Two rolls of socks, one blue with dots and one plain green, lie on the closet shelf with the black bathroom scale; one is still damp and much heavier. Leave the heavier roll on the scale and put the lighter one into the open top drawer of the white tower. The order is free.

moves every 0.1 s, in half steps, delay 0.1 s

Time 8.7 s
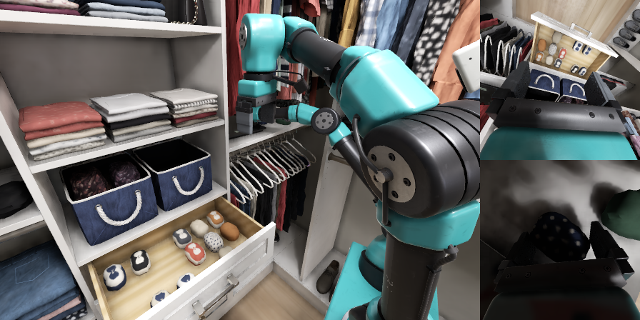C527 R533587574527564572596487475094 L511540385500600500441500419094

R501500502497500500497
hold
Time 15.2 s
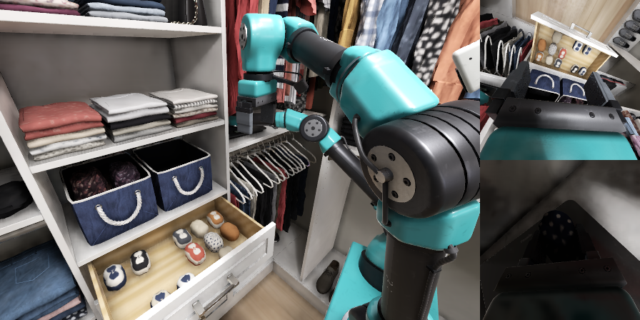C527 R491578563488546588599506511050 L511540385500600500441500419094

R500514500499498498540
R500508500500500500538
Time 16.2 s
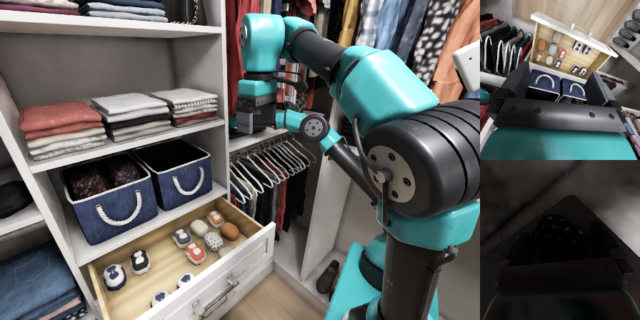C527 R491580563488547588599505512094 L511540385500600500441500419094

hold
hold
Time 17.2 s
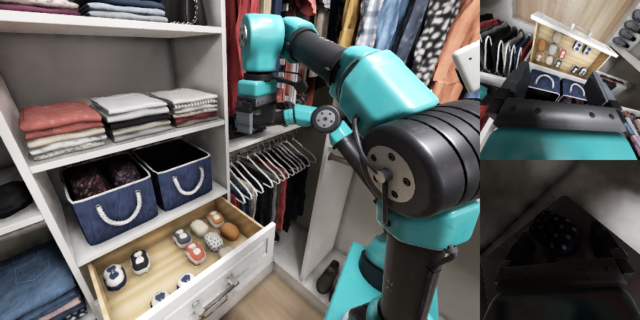C527 R497577555488538592599515507094 L511540385500600500441500419094

R541492477516512529500
R541490474517514527500
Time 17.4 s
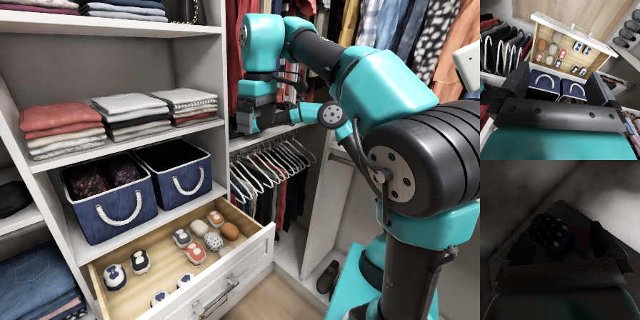C527 R503576552488530595596527504094 L511540385500600500441500419094

R538490471518516524500
R540490470518520524500
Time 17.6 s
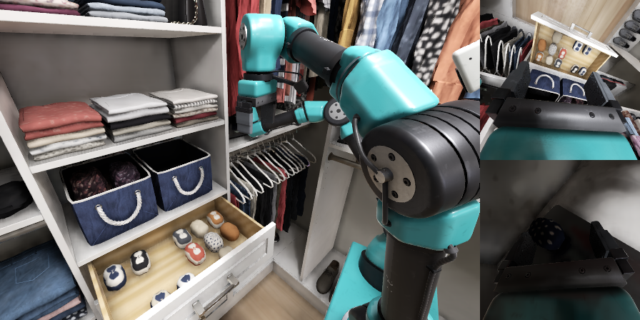C527 R507574549491522597593537501094 L511540385500600500441500419094

R540488467518522522500
R540486467517524520500
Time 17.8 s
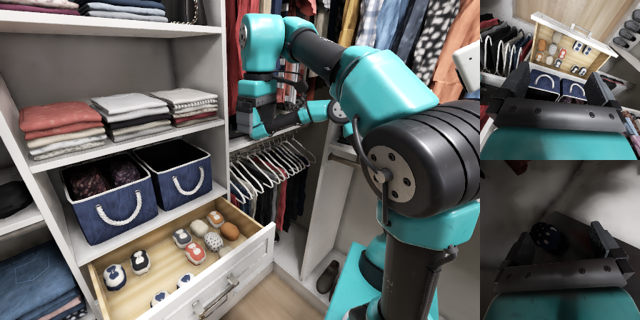C527 R512573546497514599589545496094 L511540385500600500441500419094

R539488465517526517500
R541490461517528517500
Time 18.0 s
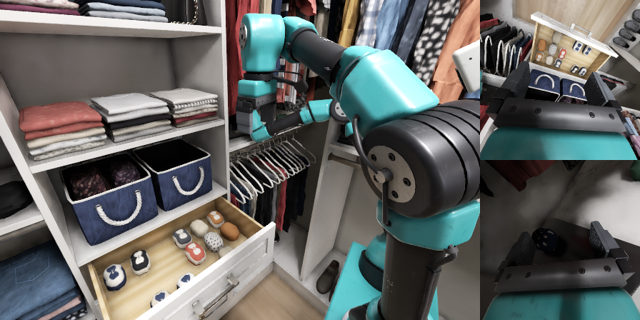C527 R516572542504508600585552492094 L511540385500600500441500419094

R541492459517528517500
R544496453516530516500
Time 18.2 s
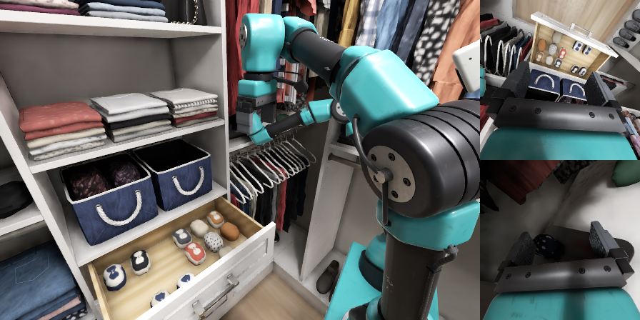C527 R521571537514502599580558487094 L511540385500600500441500419094

R545504450514530517500
R551514442511528520500
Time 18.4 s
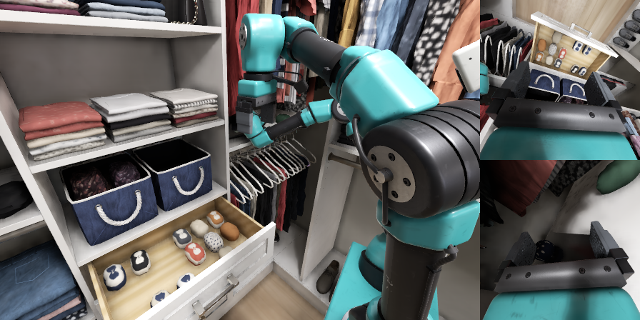C527 R525570532525497597575564483094 L511540385500600500441500419094

R557528437508528519500
R562544436505528519500
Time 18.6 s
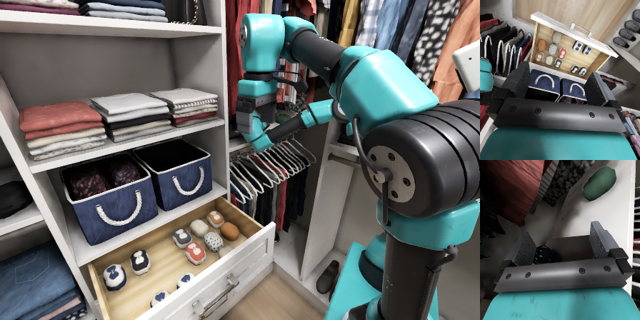C527 R531572525534496594568570479094 L511540385500600500441500419094

R562560436501526517500
R560572443495522512500
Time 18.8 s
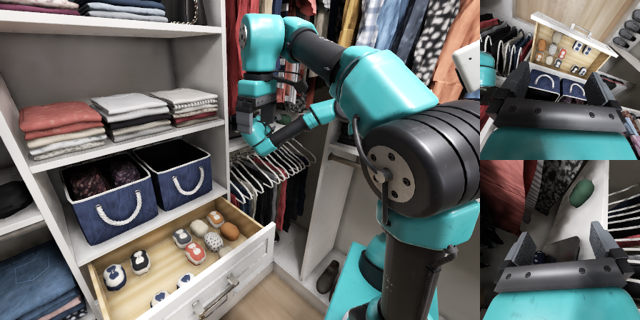C527 R538578518543497590560576474094 L511540385500600500441500419094

R555582450491518508500
R548586455488516502500
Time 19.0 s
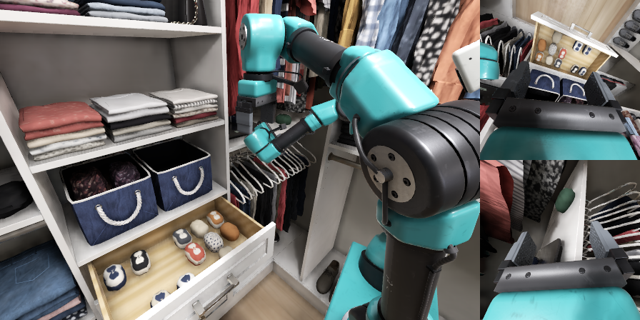C527 R543584513548499588556577470094 L511540385500600500441500419094

R545592458487514497500 L500500503
R542596460485514494500 L503504516503500503500
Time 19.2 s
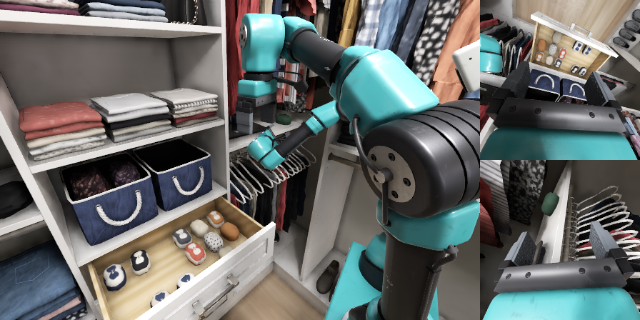C527 R549596507554503584553576463094 L511540385500600500441500419094

R540596464486516493500 L508510535506502508500
R539598465487516490500 L514518558512504511500
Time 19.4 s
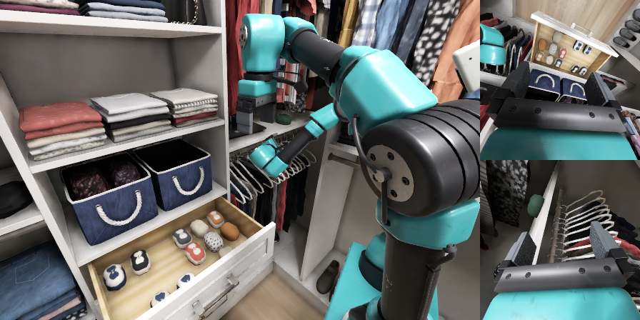C527 R554606503558506581553573457094 L512540388499600502441500419094

R540598467488516489500 L519524580514504514500
R539596468490516488500 L519526593518504516500
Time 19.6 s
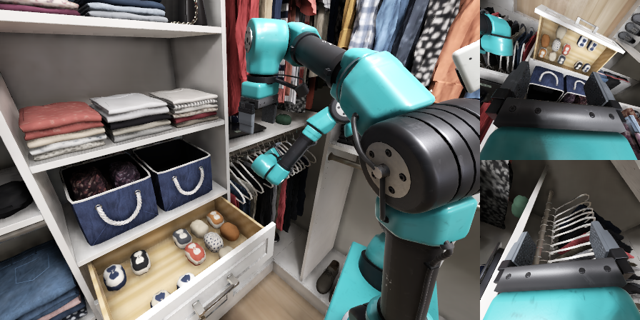C527 R558617499563507578553569451094 L514543395494600506439501421094

R536598471489516486500 L523528603520504518500
R532598473486514483500 L523528603520504518500
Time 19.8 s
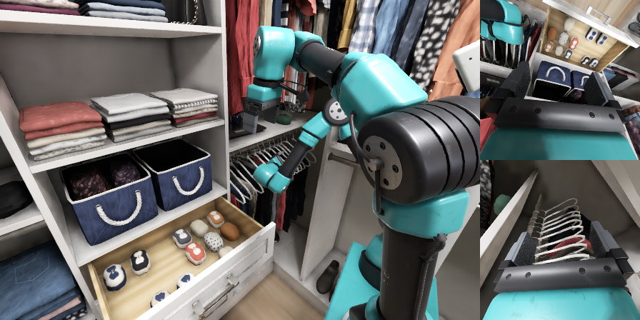C527 R563627496567506574554564445094 L516546406488598513438503421094

R529598476482512481500 L524528605521506519500
R526600478479512481500 L527526605522506518500
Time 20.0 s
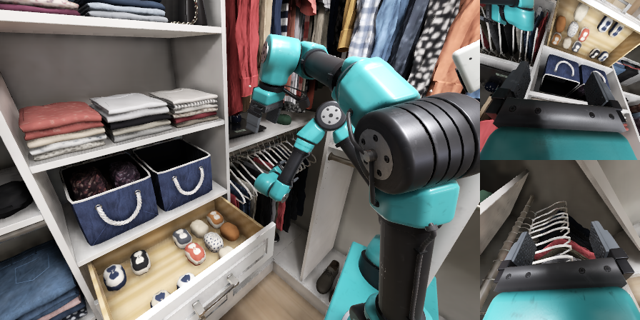C527 R566638493571505570555557439094 L518549418481596520437504423094

R524602482475512479500 L528524606522508518500
R520602483472510479500 L527524605522508518500
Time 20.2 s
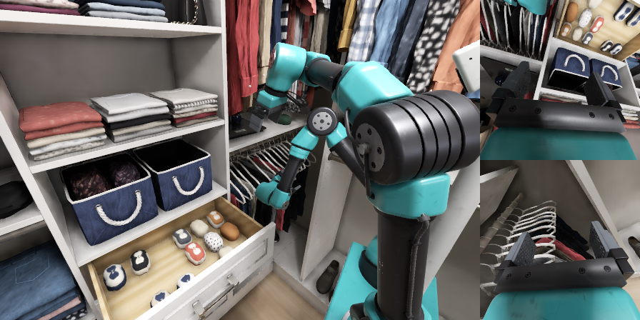C527 R569649491575505566556548433094 L521552429476593528435506425094

R520604483472508479500 L528524606522508518500
R521602485473508480500 L530524602522510518500
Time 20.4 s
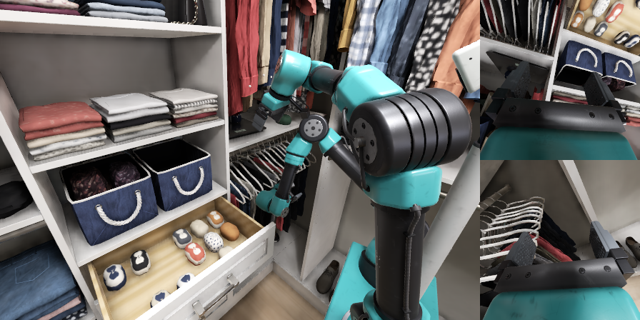C527 R571658489577506564557538427094 L523554438471589535432507427094

R520602483473508483500 L530522602522510518500
R522602482473510483500 L532520605522512518500
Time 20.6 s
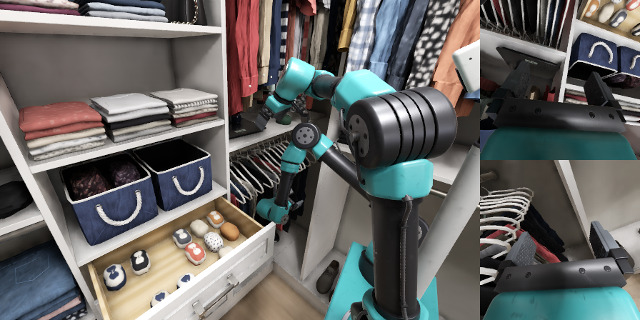C527 R573670488579506561557526422094 L526556450467584542429508430094

R523602481473510483500 L535522606522512518500
R522600482474510485500 L534520601521512516500
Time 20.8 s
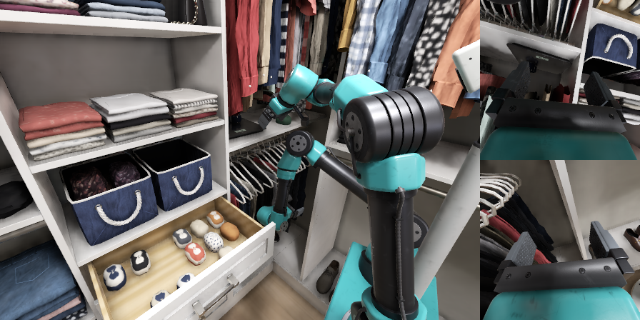C527 R575681486582506557556514418094 L530559461463578551426508433094

R523602481474510485500 L538518603520514515500
R523602481473510486500 L540518602518514516500
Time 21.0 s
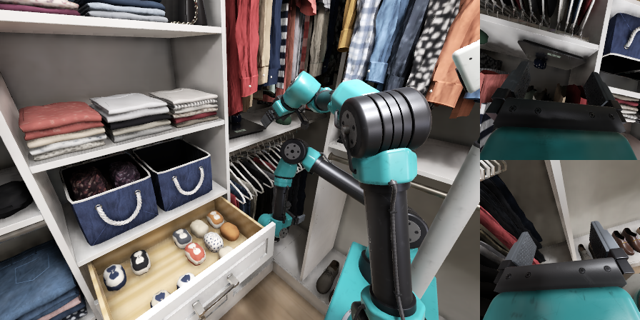C527 R578692483584506553553502415094 L534561472461572558423509437094

R522602479473510486500 L541518603517514514500
R520594481475510489500 L541518601516512513500
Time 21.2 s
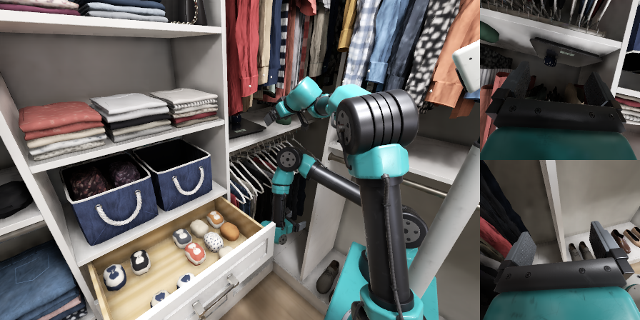C527 R581706481587507548549488413094 L539563486460564566418507443094

R519584482480508491500 L546518600516512513500
R514566486484506493500 L550518599513512513500
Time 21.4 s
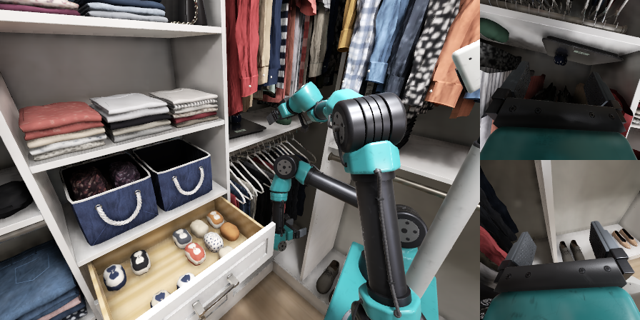C527 R583716479589507544545478413094 L544565497460558571416507447094

R510542490489504496500 L550514596513512513500
R506522495493502498500 L554514598513510513500
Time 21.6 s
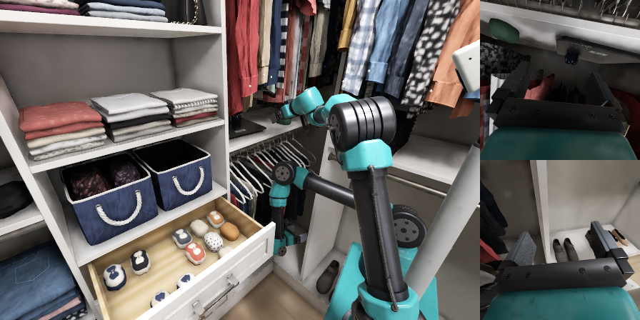C527 R585723477590507542542472414094 L549567508461553575413505451094

L555514595513510513500
L555514592515510511500
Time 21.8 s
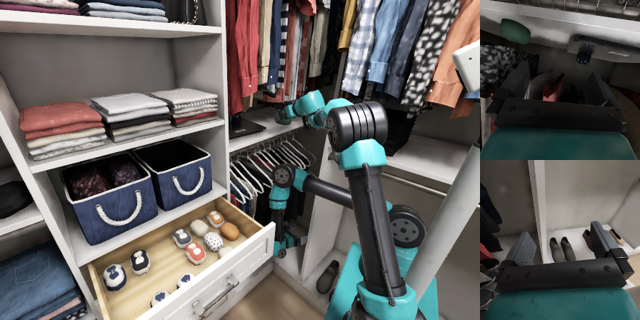C527 R585725477591507541542470414094 L556569519461548579411503454094

L556514594516510510500
L553512586515510509500
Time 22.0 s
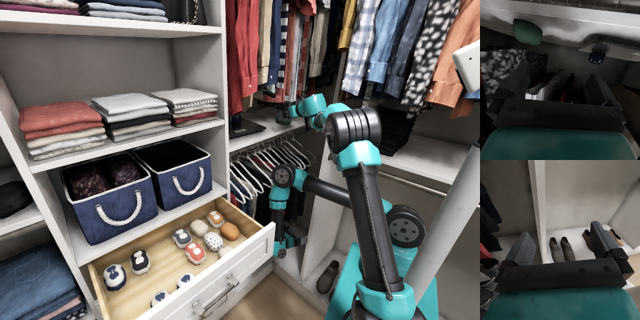C527 R585724477591507542542470414094 L560570526462543582410502457094

L546510578515510509500
L537506560514506507500
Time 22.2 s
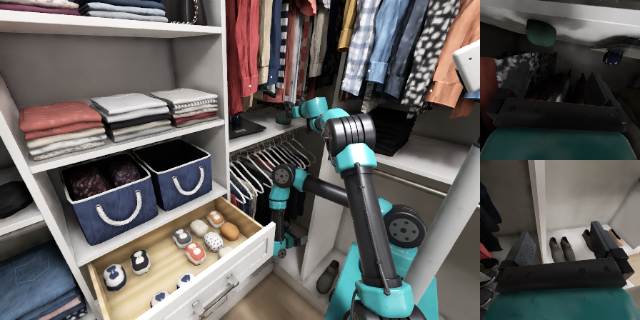C527 R585724477591507542542471414094 L567572538464536586408501461094

L523504541508504504500
L512500521
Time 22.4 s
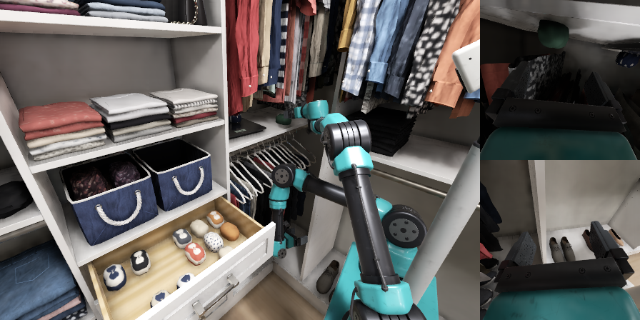C527 R585724477591507542542471414094 L571573544465532588407500463094

hold
L500498500501500502500
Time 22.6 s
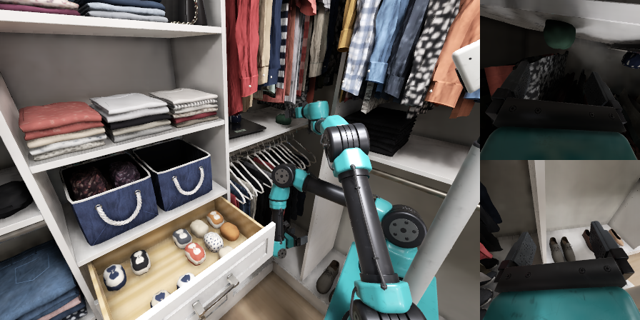C527 R585724477591507542542471414094 L572573546466531589407500464094

L497500500
hold
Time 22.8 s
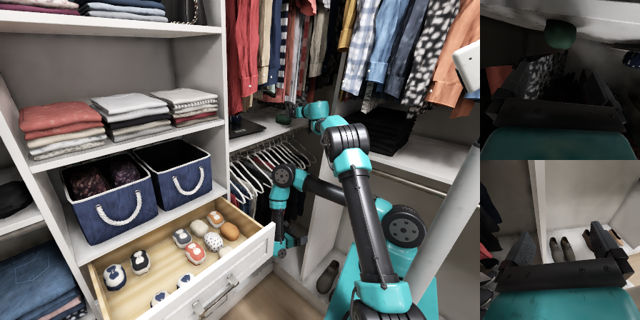C527 R585724477591507542542471414094 L572573546466531589407500464094

L498502501
L495510509506502501500
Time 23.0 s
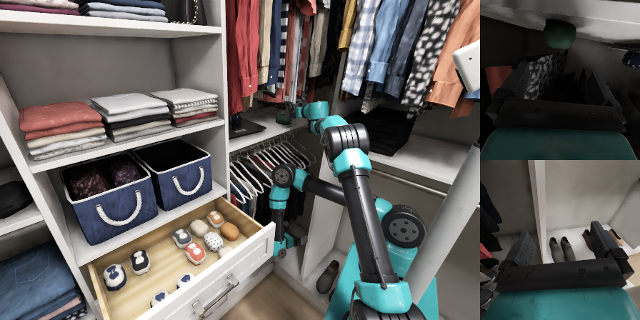C527 R585724477591507542542471414094 L572573546465531589407500464094

L491520520510504502500
L485530533515506506500
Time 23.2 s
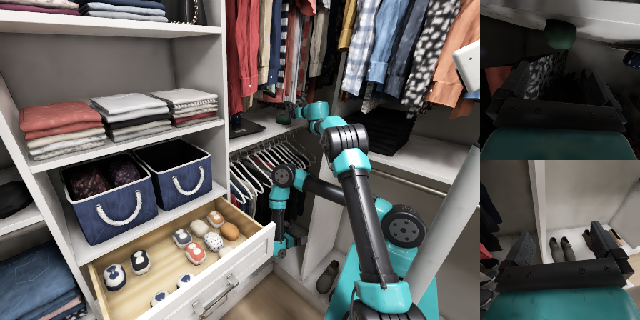C527 R585724477591507542542471414094 L571574547466528590407500465094

L486536540519506508500
L482538541518506506500
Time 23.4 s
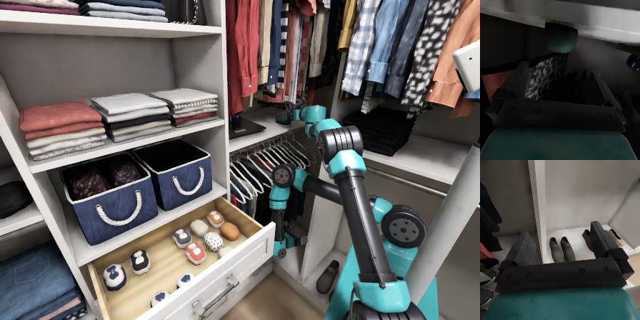C527 R585724477591507542542471414094 L569578551467522592406500466094

L486530540518508506500
L486522537514506504500
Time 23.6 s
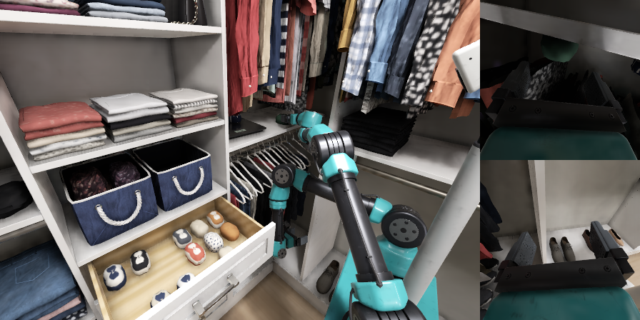C527 R585724477591507542542471414094 L568581554468516593405500468094

L488518536507504502500
L493508532504502502500
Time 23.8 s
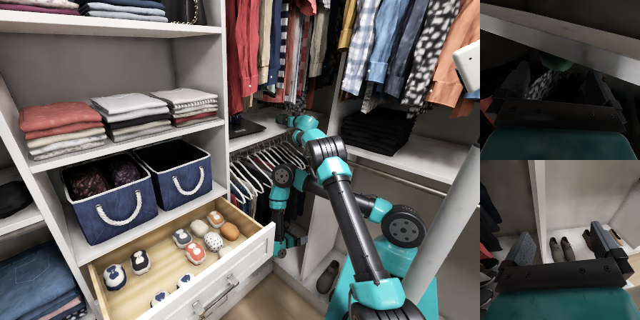C527 R585724477591507542542471414094 L566584559470511595405500470094

L490508532504502502500
L491504533506502501500
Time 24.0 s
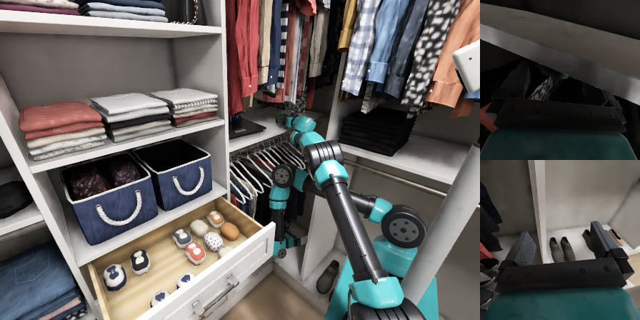C527 R585724477591507542542471414094 L565585563471509595404500471094

L490504535
L491502533503500500500
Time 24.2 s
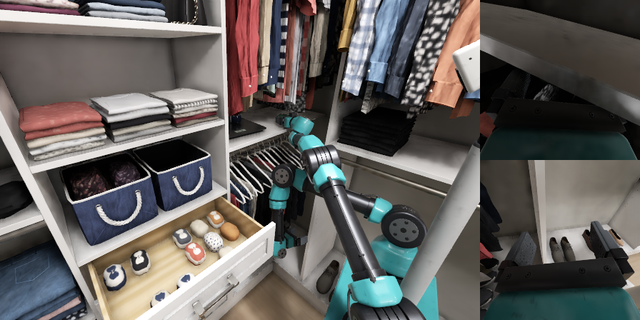C527 R585724477591507542542471414094 L564585567472507596404500472094

L493502526504500502500
L496502514
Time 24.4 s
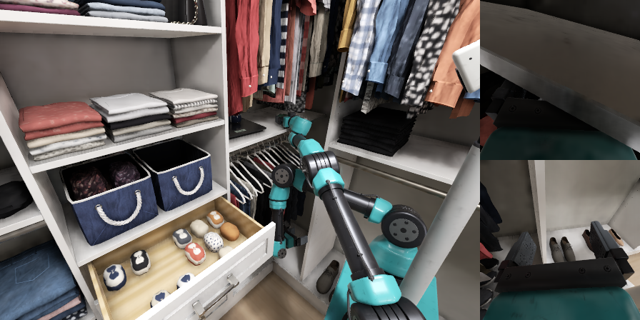C527 R585724477591507542542471414094 L563586570472506596404500472094

L498500504
hold
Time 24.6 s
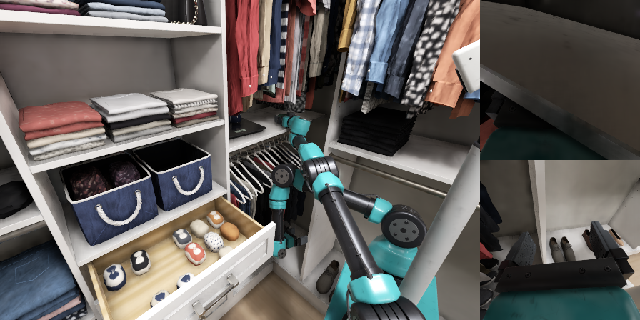C527 R585724477591507542542471414094 L563586571472505596404500472094

L500500500500500500496
hold
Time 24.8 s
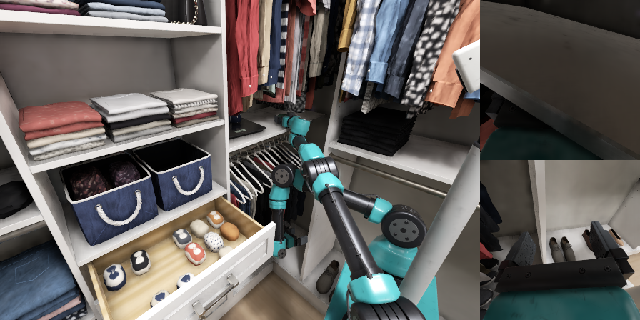C527 R585724477591507542542471414094 L563586571472505596404500472094

L500500500500500500496
L500500500500500500496
